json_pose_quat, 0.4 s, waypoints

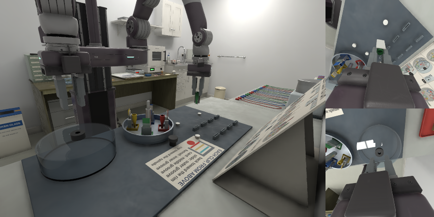R 385 -272 1001, 0 0 -100, 0 -100 0, 28. L 448 215 965, 1 1 -100, 93 37 1, 18. Base. Camera 815 -388 1129, -65 68 -34, 72 70 3
{"right": {"position": [0.385, -0.272, 1.001], "rotation": [0.001, 1.000, -0.002, -0.002], "gripper": 0.028}, "left": {"position": [0.448, 0.215, 0.965], "rotation": [0.002, 0.561, 0.828, 0.005], "gripper": 0.018}, "base": [0.000, 0.000, 0.000]}

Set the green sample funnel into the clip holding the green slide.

{"left": {"position": [0.439, 0.139, 0.979], "rotation": [-0.001, 0.835, 0.551, 0.002], "gripper": 0.014}}
